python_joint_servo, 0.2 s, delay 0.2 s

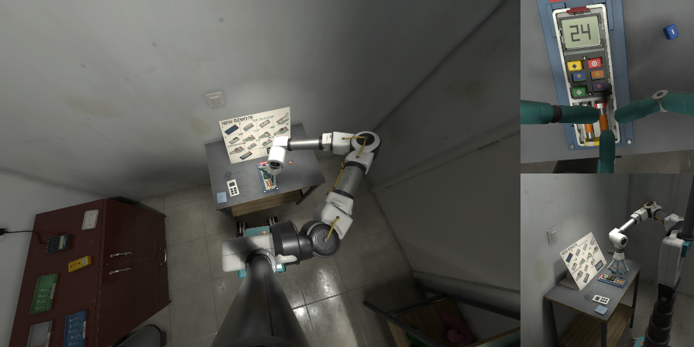R joints 99 44 -119 115 -96 65 11, 400 -130 48, 1 3 -100, -51 -86 -3, 17, tips 0 -15 167, 13 7 167, -13 8 168. Torso joints 394. Base. Camera 47 -15 1074, 36 -5 -93, -14 -99 0
arm.servo_j([1.721, 0.775, -2.080, 2.012, -1.668, 1.130, 0.192])
arm.gripper.move(0.017)
arm.move_thumb(0.000, -0.015, 0.167)
arm.move_index(0.013, 0.007, 0.167)
arm.move_middle(-0.013, 0.008, 0.168)
torso.move(0.394)
base.move(0.000, 0.000, 0.000)

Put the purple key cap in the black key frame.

arm.servo_j([1.750, 0.865, -2.079, 2.070, -1.668, 1.187, 0.842])
arm.move_middle(-0.013, 0.008, 0.167)
torso.move(0.393)
